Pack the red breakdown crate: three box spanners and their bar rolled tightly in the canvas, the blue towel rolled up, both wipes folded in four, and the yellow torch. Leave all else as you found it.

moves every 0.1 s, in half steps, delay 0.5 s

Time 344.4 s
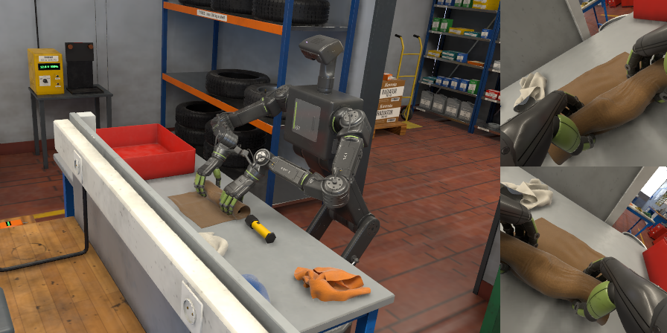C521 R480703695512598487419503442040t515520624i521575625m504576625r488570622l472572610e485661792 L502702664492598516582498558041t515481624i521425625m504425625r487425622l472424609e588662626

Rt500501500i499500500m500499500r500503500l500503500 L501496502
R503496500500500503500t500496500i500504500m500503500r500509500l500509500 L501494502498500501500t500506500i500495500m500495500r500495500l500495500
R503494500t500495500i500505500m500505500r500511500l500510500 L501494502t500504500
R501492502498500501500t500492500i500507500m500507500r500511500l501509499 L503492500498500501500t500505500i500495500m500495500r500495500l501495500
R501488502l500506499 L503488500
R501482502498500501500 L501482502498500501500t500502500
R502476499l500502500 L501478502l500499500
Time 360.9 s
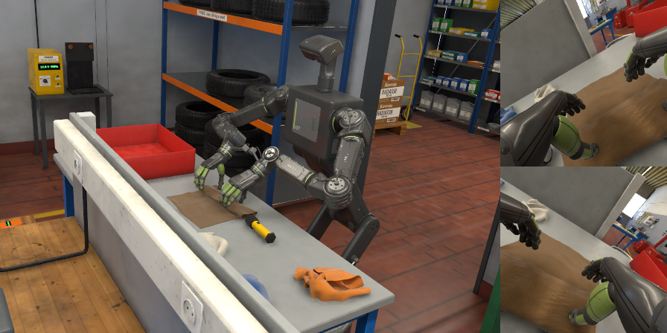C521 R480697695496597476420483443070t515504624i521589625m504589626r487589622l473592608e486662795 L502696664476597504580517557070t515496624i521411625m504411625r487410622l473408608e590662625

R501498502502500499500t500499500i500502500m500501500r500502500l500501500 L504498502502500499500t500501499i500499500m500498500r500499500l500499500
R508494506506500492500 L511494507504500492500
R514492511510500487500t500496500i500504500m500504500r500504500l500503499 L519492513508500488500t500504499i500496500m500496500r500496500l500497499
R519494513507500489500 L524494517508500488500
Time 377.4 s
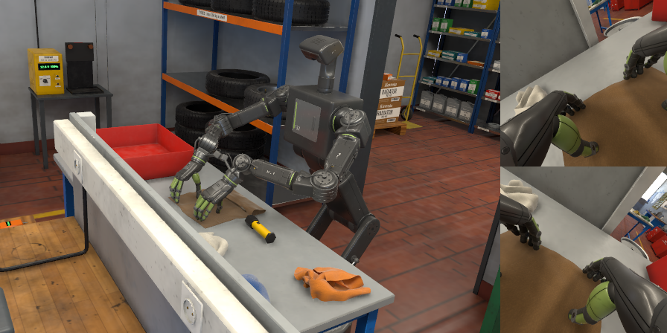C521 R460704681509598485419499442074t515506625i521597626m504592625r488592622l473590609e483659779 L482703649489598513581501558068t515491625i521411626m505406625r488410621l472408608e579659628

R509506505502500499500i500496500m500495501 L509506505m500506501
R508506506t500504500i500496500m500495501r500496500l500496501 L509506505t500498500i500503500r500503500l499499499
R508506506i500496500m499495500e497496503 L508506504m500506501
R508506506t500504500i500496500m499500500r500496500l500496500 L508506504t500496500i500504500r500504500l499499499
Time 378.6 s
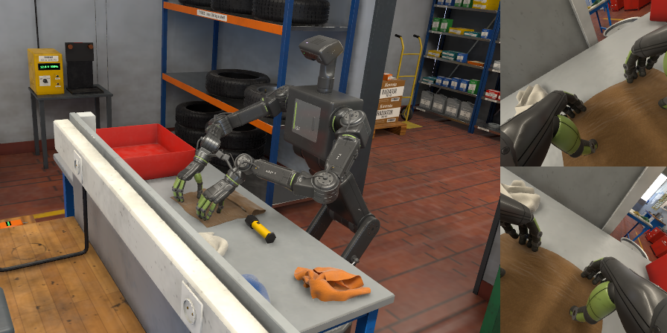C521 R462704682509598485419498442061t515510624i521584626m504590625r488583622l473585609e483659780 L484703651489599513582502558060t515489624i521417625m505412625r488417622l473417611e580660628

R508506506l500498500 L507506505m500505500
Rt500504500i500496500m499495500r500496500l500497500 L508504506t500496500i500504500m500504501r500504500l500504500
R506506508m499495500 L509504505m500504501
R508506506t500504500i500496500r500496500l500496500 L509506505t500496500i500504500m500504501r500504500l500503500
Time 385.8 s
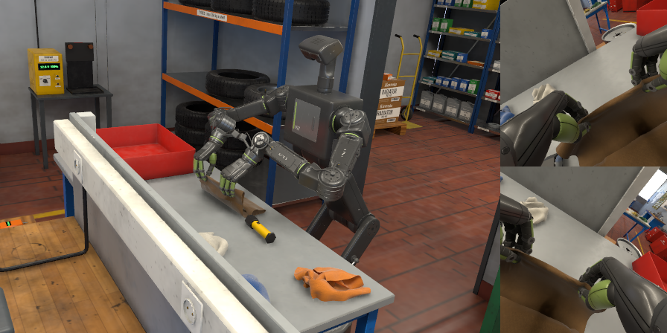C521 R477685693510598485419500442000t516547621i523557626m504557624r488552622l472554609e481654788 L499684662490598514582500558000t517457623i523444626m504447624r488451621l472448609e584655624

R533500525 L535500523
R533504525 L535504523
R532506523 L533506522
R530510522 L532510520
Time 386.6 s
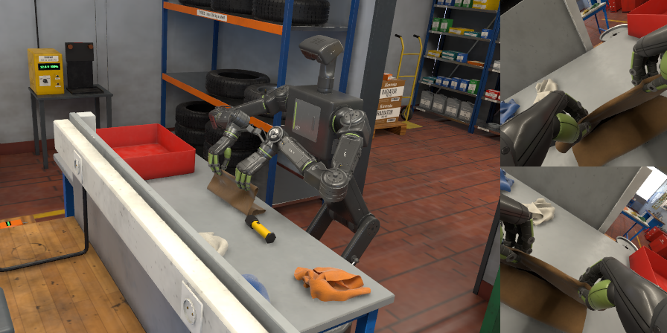C521 R490683702510598485419500441000t516547621i523557626m504557624r488552622l472554609e481654794 L512682671490598514581500558000t517457623i523444626m504447624r488451621l472448609e586655623

R521524516 L523522515e510510502
R520524515 L521524514e510508502
R519524513 L520524512
R517524512e506506511 L519524510
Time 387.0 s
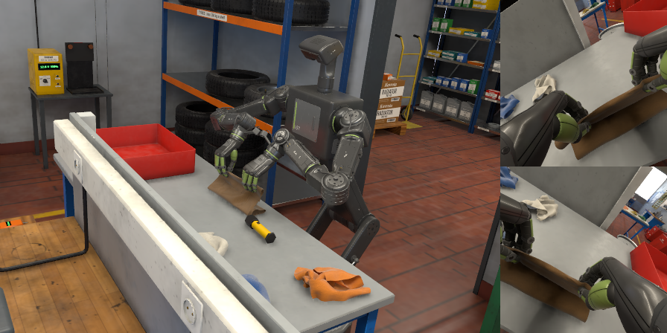C521 R496686706510598486419500442000t516547621i523557626m504557624r488552622l472554609e483656797 L518685675490598514582500558000t517457623i523444626m504447624r488451621l472448609e588659624

R515522509 L516522507
R508514506 L509514505
hold
hold
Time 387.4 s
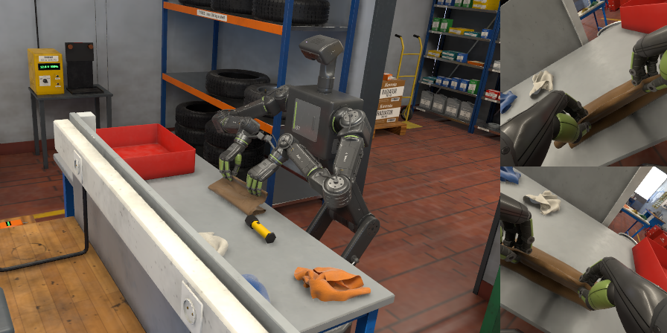C521 R501692710510598486419500442000t516547621i523557626m504557624r488552622l472554609e485659800 L523691679490598514582500558000t517457623i523444626m504447624r488451621l472448609e590661625

R500498500 L502498499
hold
R500496500498502504500t502513495i497487495m500496499r500501500l500501500 L502498499497500503500t501482492i497514495m500503499r500498500l500499500
R500496500497502505500t500499500i498495497m500500501r499505500l500505500 L502496499497500505500t499496498i498504498m500498501r499493500l500494500
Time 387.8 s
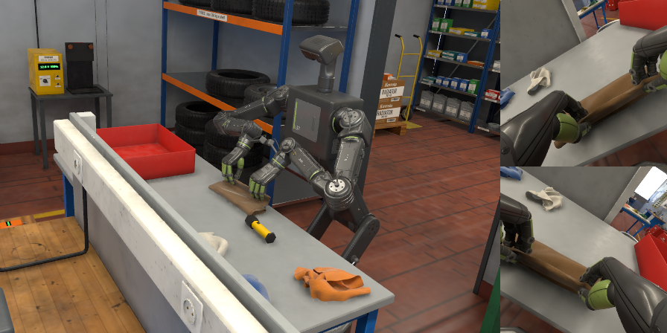C521 R503696712510598486419500441000t516547621i523557626m504557624r488552622l472554609e486661802 L525695681490598514582500558000t517457623i523444626m504446624r488451621l472448609e592664626

R501496502497500505500t500489503i498501499m500503501r500507500 L502494499495500507500t499508501i498497499m500494501r500493500l500491500
R501494502495500507500t500486503i500503499m500504501r500508500l499508500 L502494499495500507500t499509501m500494501r500492500
R500494500495500507500t500484503i500506500m500506501r500507500l500507500 L502496499497500505500t499514501i500493499m500491501r500491500l501493500
R502496499497500505500t500490501l501507500 L500496500497500505500t499508501i500494500m500495501l500495500
R500496500497500505500t500494500i500505500m500505500r500505500l501506500 L500496500497500505500t500507500i500494500m500495500r500493500l500493500
R499496498r500504500 L499496498t500504500i500495500m500496500r500494500l500494500
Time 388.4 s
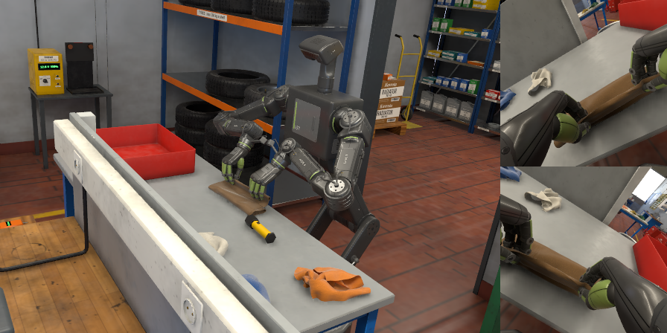C521 R503696711509598485419498442000t515547621i522558626m504557624r488553622l472554609e487661802 L525695681489598513582502558000t516457623i522444626m504446624r488450621l472448609e592664626

R499496498t500497500i500504500m500505500r500505500l500505500 L499496498498500501500t500504500i500495500m500495500r500495500l500494500
R499494498t500496500i500504500m500504500r500504500l500504500 L497494500t500504500i500496500m500495500r500495500l500495500
R497496497t500495500i500505500m500505500r500505500l500505500 L497496500t500505500i500496500m500496500r500496500l500495500
R497496497502500499500l500504500 L497496497502500499500t500505500i500496500m500496500r500496500l500496500
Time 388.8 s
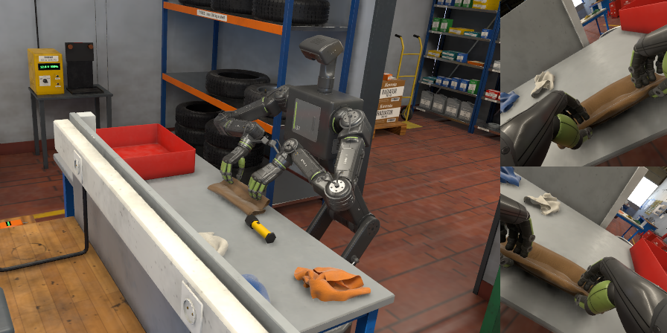C521 R503695711504598482419493442017t515530625i521563625m504562626r488562622l472564609e487662802 L525694680484598510581507558017t515469624i521438625m504437625r487438621l473437609e592665626

R497496497t500495500i500505500m500505500r500505500l500505500 L497496497502500496500t500505500i500495500m500496500r500496500l500496500
R497496497502500496500t500496500i500504500m500504500r500504500l500504500 L497496497t500505500i500495500m500495500r500495500l500496500
R497496497t500495500i500505500m500505500r500505500l500505500 L497496497503500497500t500505500i500495500m500495500r500495500l500495500
R497496497503500497500t500496500i500504500m500504500 L497496497503500497500t500505500i500496500m500495500r500495500l500495500
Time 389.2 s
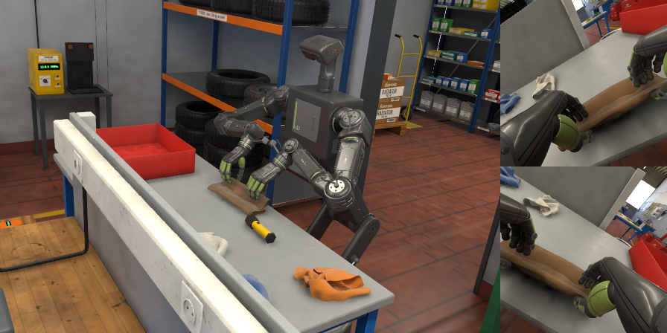C521 R502695711503598481419491442024t515527624i521566625m504567625r488567622l472569609e487662803 L525694680482598509581509558025t515473624i521433625m504433625r487432621l472431609e592665626

R497496497503500497500t500495500i500505500m500505500r500505500l500505500 L496494498t500504500i500496500m500496500r500496500l500495500
R497496497t500496500 L496494498502500499500t500504500i500496500m500496500r500496500l500496500
R497496497500500497500t500495500i500505500m500505500r500505500l500505500 L497496497502500496500t501504500i500496500m500496500r500496500l500496500
R499496498502500496500t500496500 L497498497502500496500t501504500i500496500m500496500r500496500l500496500
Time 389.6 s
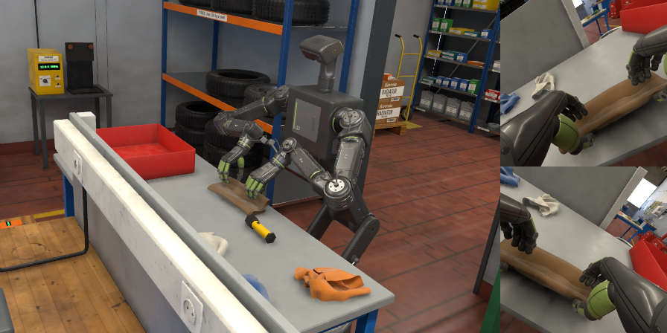C521 R501694710504598482419493442036t515521624i521572625m504573625r488573622l472575609e487661802 L524693679484598510581507558037t515479624i521427625m504427625r487427621l472425609e592664626

R497496500t500494500i500505500m500505500r500505500l500504500 L496496498503500497500t500505500i500495500m500496500r500495500l501496500
R496496498502500499500t500496500l500503500 L497496497503500497500t500504500m500496500l501497500
R497496497503500497500t500495500i500505500m500505500r500505500l501503500 L497496497t500505500i500495500m500495500r500495500l501497500
R497496497502500496500 L499496498500500497500l500497500
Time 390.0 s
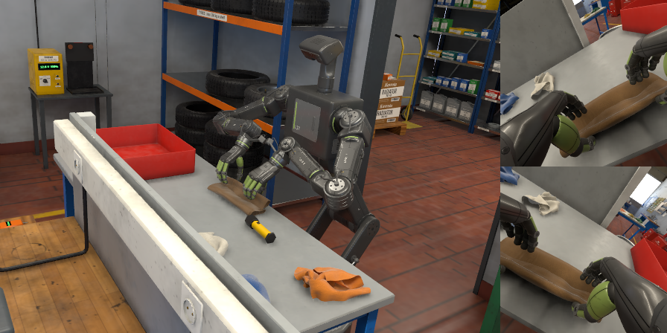C521 R500694709506598483419495442047t515516624i521578625m504578625r487578622l472580609e486661801 L522692678486598511581505558048t514484624i521422625m504422625r487421621l472419609e591663625

R499496498l501502500
Rl500502500 L500498500
hold
hold
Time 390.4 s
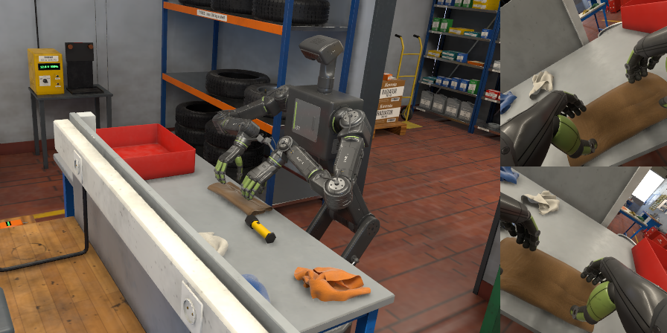C521 R499693709508598485419498442057t515510624i521583625m504583625r487583622l472585609e486660800 L522692678489598513581502558058t515490624i521417625m504417625r487416621l473414609e591662625

hold
R499498498 L499498498 B499500500
R495498497 L495498497 B496500500
R492498494 L491498495 B493500501
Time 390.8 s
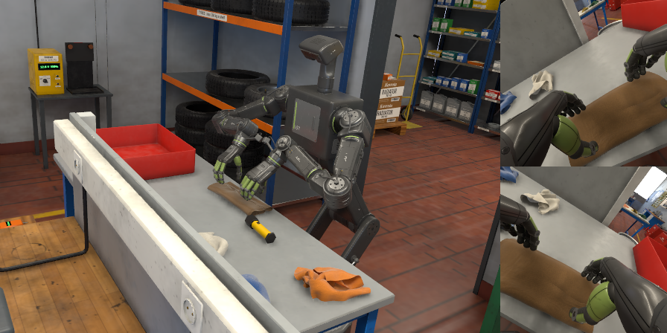C521 R499693708510598485418500442063t515508624i521586625m504586625r487587622l473588609e485659800 L521692677490599514581500558065t515493624i521413625m504413625r487413621l473411609e590662625

R489498493 L489496493 B491500501
R485496491 L485496491e493488495 B489499501
R480498488 L480498488 B487499501
R477498488 L479500486 B487500501
R476498486 L476498486 B486500501
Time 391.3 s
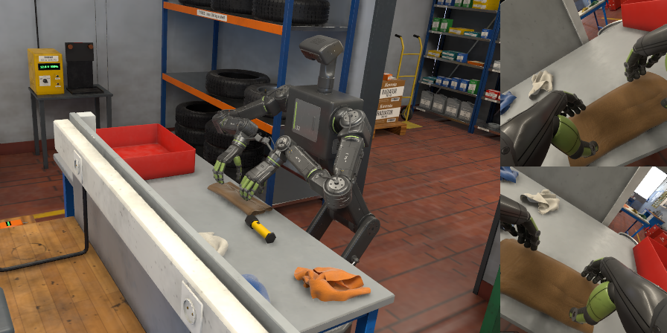C521 R498693708510598486419500442064t515507624i521586625m504586625r487587622l473589609e486659800 L521692677490599514581500558065t515493624i521413625m504413625r487413621l473411609e591662625

R477498485 L476498483 B485499501
R479498486e494490489 L477498485500502500500 B485499501
R480498488 L478498489 B487500501
R481498490 L481498490 B488500501
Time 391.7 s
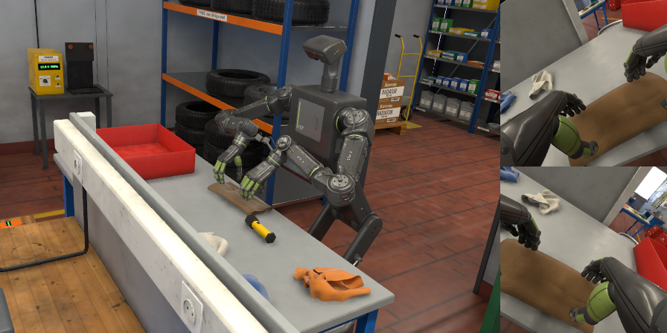C521 R499693708510598486419500442064t515507624i521586625m504586625r487587622l473589609e489659801 L521692677490599514581500558065t515493624i521413625m504413625r487413621l473411609e594660627

R483498488 L483498488 B489500501
R487498490501502502500 L487498490 B491500500
R493498495 L492498496 B494500500
R496498498500500500500 L496498498
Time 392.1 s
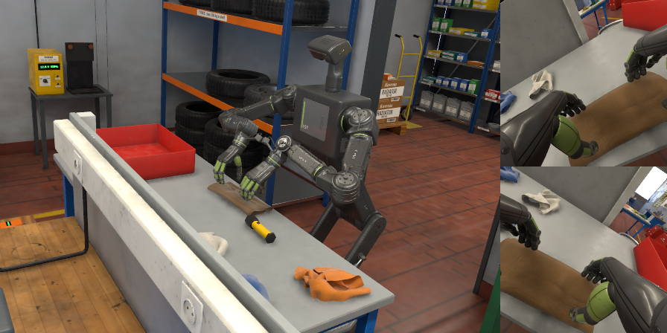C521 R499693708510598486419500441064t515507624i521586625m504586625r487587622l473589609e493657803 L521692677490599514581500558065t515493624i521413625m504413625r487413621l473411609e598659631

hold
hold
hold
hold
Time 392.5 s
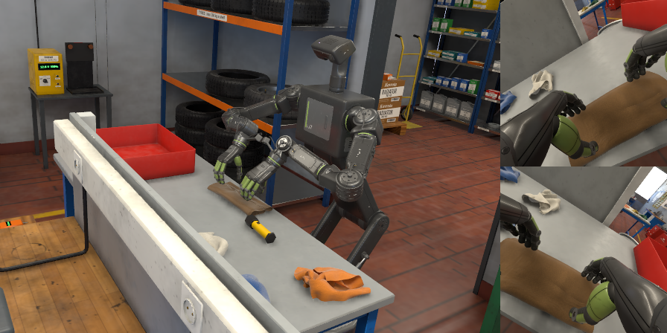C521 R499693708510598486419500442064t515507624i521586625m504586625r487587622l473589609e496657803 L521692677490599514581500558065t515493624i521413625m504413625r487413621l473411609e601659633

hold
R507500505498500504500t500497500i500503500m500503500r500503500l500503499 L507500505498500504500t500503500i500497500m500497500r500497500l500498499
R511504507495500507500t500494500i500506500m500506500r500506500l500505498 L509504505495500507500t500505500i500495500m500495500r500495500l500496498
R512506508494500508500 L512506506494500508500t500506500i500495500r500495500l500495498
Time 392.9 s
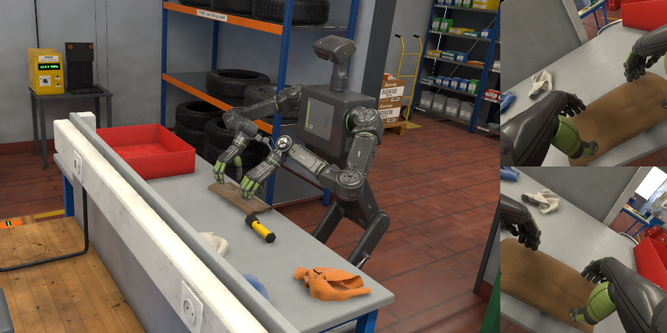C521 R499693708510598486419500442064t515507624i521586625m504586625r487587622l473589609e497657804 L521692677490599514581500558065t515493624i521413625m504413625r487413621l473411609e602659634

R512506508493500511500t500495500i500504500m500504500r500505500l500504499 L512506508493500511500i500496500m500496500r500496500l499494498
R511506507493500511500t500496500i500504500m500504500r500504500l499505498 L512508508493500511500t500505500i500496500m500496500r500496500l499494498
R511508507492500509500t500495500i500505500m500505500r500505500l499506498 L511508507493500511500t500505500i500495500m500495500r500496500l499494498
R511512507492500512500t500496500 L509510505492500512500t500505500m501495500r500496500l500495498
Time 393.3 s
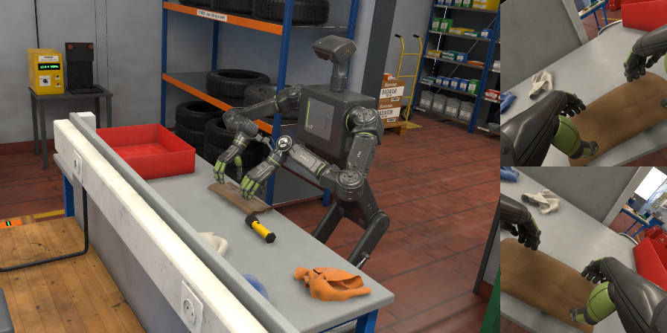C521 R499693708510598486419500442064t515507624i521586625m504586625r487587622l473589609e497657804 L521692677490599514581501558065t515493624i521413625m504413625r487413621l473411609e602659634

R508514506490500513500t500495500i500504500m500505500r500504500l500503498 L509514505492500512500t500504500i500496500m501495500r500495500l500496498
R507518505487500516500 L508520504490500516500i500497500
R505520503488500517500t501500500i499500500m501500500r500500499l500502499 L505522503488500517500t500499500i500500501m500501500r501500500l500499500
R503514500492500512500t500502500 L501514502490500513500t500499500i500501500m500502500r500502500
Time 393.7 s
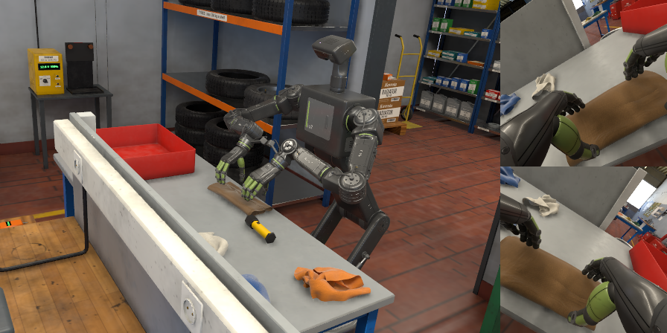C521 R501695710502598480419490442077t515500624i521593625m504593625r487594622l473594607e499659807 L523694679482598508581510558077t515499624i521407625m503407625r487406621l473406608e605661634

R497504497495500507500t500504500i500497500m500496500r500497500l499500500 L497502497495500507500t500497500i500504500m500504500r500504500l500501500
R495498497t500507501i500495501m500499500 L495500497498500504500t500494501i500503500m500501500
R497498497498500504500t500504500i500496500m500496500r500496500l500499501 L495498497498500504500t500496500i500504500m500504500r500504500
R496498495t500507501i500495501m500498500r500494500l500498501 L496498498t500492501i500504501m500502500r500506500l500504502
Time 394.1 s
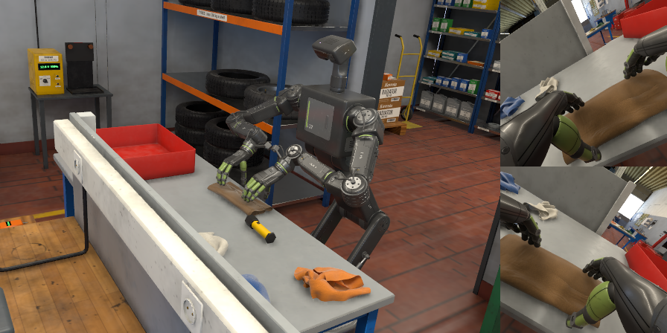C521 R502698711493596473421478443089t515494624i522599625m503599626r487599622l473596606e502663811 L524697679472596502579522557089t515505624i521401625m504401625r487401621l473403606e608665635

R497498497497500503500t500501500i500497500m500496500r500496500 L497498497498500504500t500498500i500504500m500505500r500504500l500503502
R496498498497500503500t500504500m500499500r500495500l500496501 L497498497t500493500i500504500m500502500r500505500l500505502
R496500498498500504500t500511500i500495500m500497500r500497500 L497498497497500503500t500499499i500502499m500504500r500502500l500503501
R495498497t500501500i500498500m500496500r500499500l500499500 L495498497497500503500t500497500i500501500m500502500r500504500l500504501
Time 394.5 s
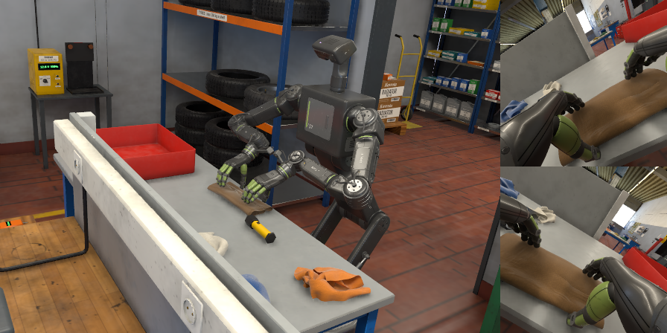C521 R501700710487594469422470444082t515498625i521595625m504596626r487596622l472595607e504665812 L524699679466594497578530555083t515502624i521405625m504404625r487404621l473404606e610667636

R496498495497500503500t500500499i500499500m500498500r500497500l500498501 L495498497498500504500t500489500i500506500m500506500r500505500l499503500
R496498495t500508500i500495500m500495500r500495500l500496501 L495498497498500504500t500497500i500502500m500501500
R497498497498500504500t500501500i500497500m500495500r500496500l500497501 L497500497t500492500i500506500m500502500r500503500l499500499e496496498
R495498497498500504500t500501500 L497500497497500503500t500500499i500501500m500501500r500504500l499500499e496496498
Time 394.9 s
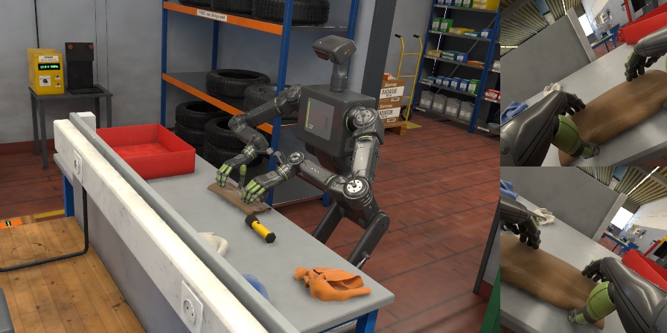C521 R500700709484593467423468445074t515503625i521591626m504593625r487591622l472592608e504666812 L523699678464593496577532555073t515496625i521409626m504408625r487409621l473407608e610667636

R497498497497500503500t500503499i500499499r500497500l500497500 L496498495t500503500m500503500r500499500l499496498
R499498498t500499500i500500499r500501500l500500499 L499498498500500503500t499505500r500499500
Rt500504500i500498500m500497500r500495500l500495500 Lt499505500
Rt500497500i500501500m500499500r500502500l500502500 Lt499503500
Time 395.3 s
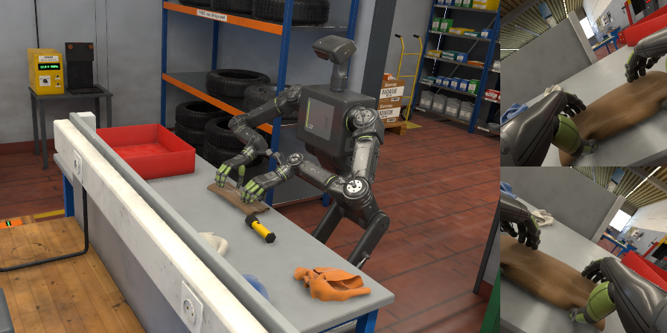C521 R499700708483592466424465445066t515507625i521588626m504590626r487587622l472589609e504666812 L521699677462592494576535554060t515488625i521414625m504412625r487414621l473416611e610667637

Rr500501500
Rt500498500i500501500r500502500 Li500501500m500501500l499494498
R505494503505502493500e489488493 L504496502504500492500t500496500r500505500l499502498
R511490507513502481500i500499500l500499500 L511490507513500481500t500491500i500504500m500502500
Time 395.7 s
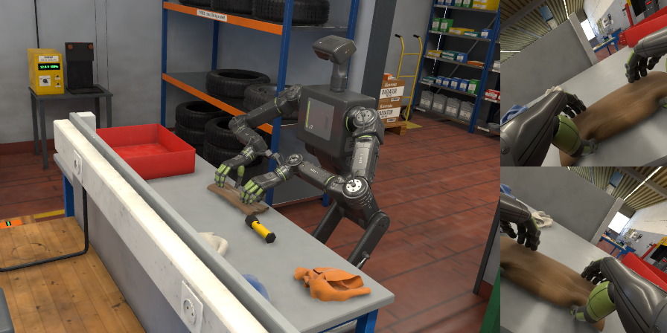C521 R498700708481591464425463446058t515511625i521584625m504585626r487584622l473585609e504667812 L520699676460591493576537554061t516490625i521415625m504414625r487415621l473417611e610667636

R513488507520500474500t500503500i500498500m500499500r500494500l500494500 L513488510518500475500t500497500i500501500m500501500r500505500
R513488507521498472500t500508499i500496500m500498499 L512488508519500472500r500497500l500495499
R511490507520498474500t500502500i500499500m500499500 L511490507520500471500t500503500i500498500l501497500
R508492506520500474500t500498500i500501500r500504500l500504500 L509492505519500472500i500499500
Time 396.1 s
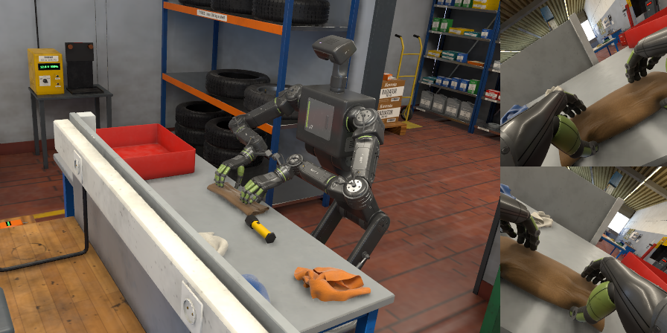C521 R498700708481591464425463446060t515509625i521585625m504584626r487585622l472587609e504667812 L520699676460591493576537554063t515493625i521415625m504415625r487415621l473417611e610667636

R507494505520500474500m500501500 L507494505519500472500l500499500e479478494
R505496503519500472500 L505494503520500474500
R505496503514500479500 L504496502515500480500
R504496502506500492500 L504498502l500499500
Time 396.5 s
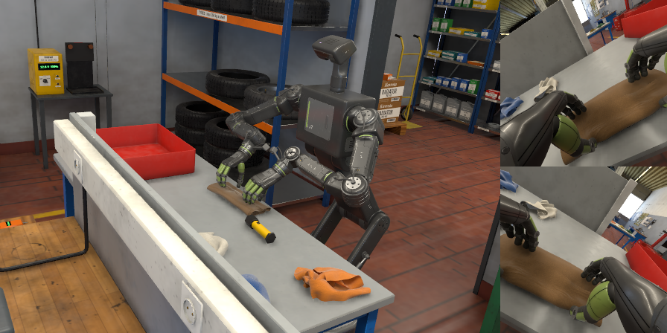C521 R500699710497597476420483443057t515512625i521583625m504583625r487580622l472582610e500662809 L523698678476597504580517557057t515488625i521417625m504416625r488420621l472418609e607664635

hold
L503498503500500500500m499500500
R501498502500500500500
R505498503502500499500 L505498503502500499500
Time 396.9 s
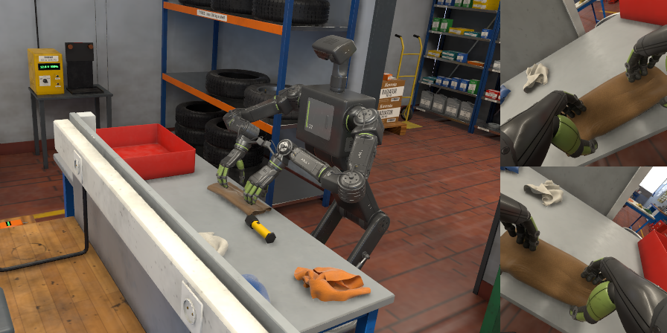C521 R502698711517598491419509442058t515510625i521584625m504584625r487584622l472586610e497658804 L525697680497598519581491558059t515490625i521416625m504416625r487416621l473415609e603660634

R512498508502500496500 L513498507503500497500
R519498513503500495500 L520498512503500495500
R520500515503500495500 L520500515503500495500
R519500513503500495500e497494503 L519500513503500495500
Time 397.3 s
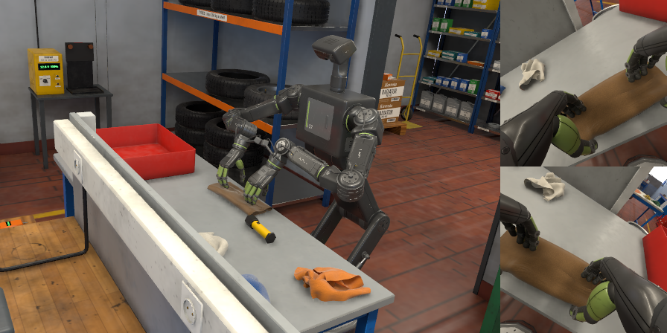C521 R503698711521598493419513442059t515510625i521584625m504584625r487584622l472586610e497658803 L525697680501598522581487558059t515490625i521416625m504416625r487416621l472414609e602659634

R519502513505500493500 L519502513505500493500
R517504512505500493500 L517504512505500493500
R517506512505500496500 L517506512503500495500
R517506512503500497500 L517508512502500496500
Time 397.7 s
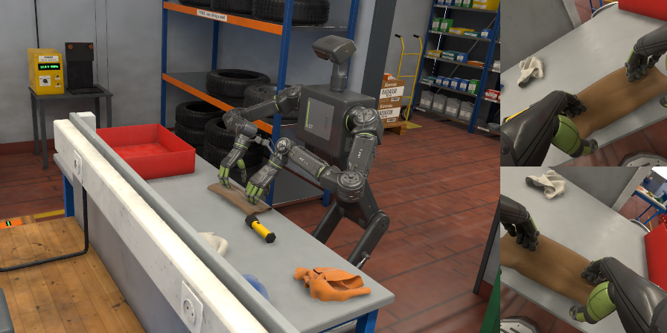C521 R505698713523597495420516443059t515510625i521584625m504584625r487584622l472586610e497658804 L528697681503597524580484557059t515490625i521416625m504416625r487416621l472414609e603660634

R517508512502500496500 L519508513502500496500
R517508512502500496500 L519506513
R519506513 L517506512502500499500
R517504512502500499500 L516504510502500499500
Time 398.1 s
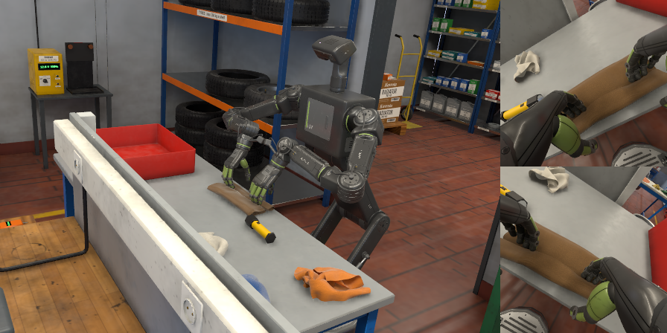C521 R509698716528596498421522443059t515510625i521584625m504584625r487584622l472586610e497657804 L531697684507596527579478557059t515490625i521416625m504416625r487416621l472414609e603661634

R517502512 L517502512502500499500
R517500512 L517502512
R517500512502500499500l500501500 L517500512m501499500
R517500512 L517500512502500499500
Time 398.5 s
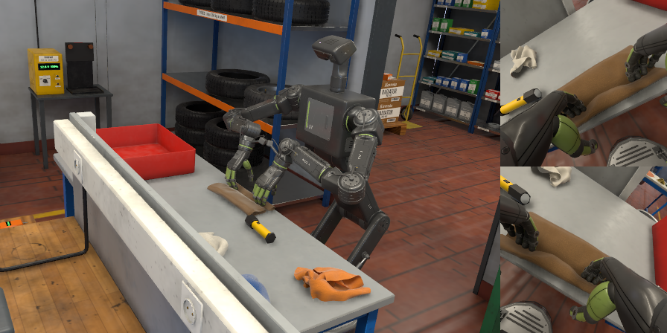C521 R512700718530595500421525444059t515510625i521584625m504584625r487584622l472586610e498658806 L535699687510595528579475557059t515490625i521416625m504416625r487416621l472414609e604662635

R517500512 L517500512
R512502508 L513500510e500496497
Rm499501501 Le499494498
hold
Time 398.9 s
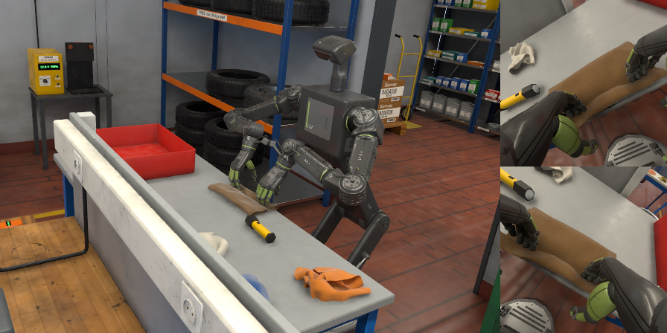C521 R516701721531595501421526444059t515510625i521584625m504584625r487584622l472586610e498659807 L538700689510595529578474556059t515490625i521416625m504417625r487416621l472414609e605663635

Lm499500501
hold
R507500505502500496500 L507500505502500496500
R513498510505500493500 L515498509504500492500
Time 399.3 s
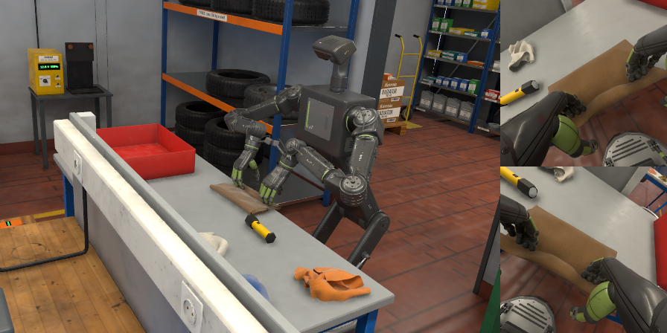C521 R519701723531595501421526444059t515510625i521584625m504584625r487584622l472587610e499660808 L541700691511595529578474556059t515490625i521416625m505416625r487416621l472414609e606663635

R519496513507500489500m500501501 L517496512507500489500
R519496513508500488500t500499500r500501500 L519496513508500488500t500501500i500499500m500499501r500499500l500499500
R517496512510500487500 L517494512508500488500m500499500
R516498510511500486500i500501500m500501500 L516494510510500487500
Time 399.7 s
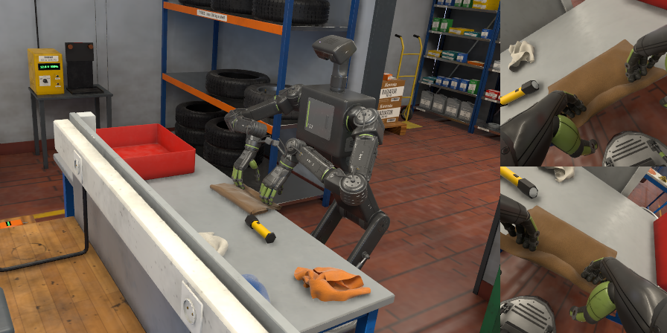C521 R519701723531595501421526444059t515510625i521584625m504584625r487584622l472587610e499659808 L541700692511595530578474556059t515490625i521416625m504416625r487416621l472414609e606663635

R516498510510500484500 L513496510510500487500
R516496510509500485500 L514496511510500487500
R512496508507500489500m500499500 L512496508508500491500
hold
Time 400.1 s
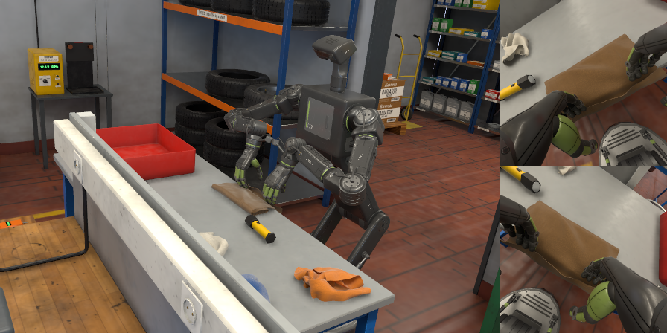C521 R522700726538592506424534445060t515509625i521584625m504585626r487585622l472587610e499659808 L545700694518592534576465555060t515490625i521416625m504415626r487415621l472413609e605663635

L503498500
hold
hold
hold
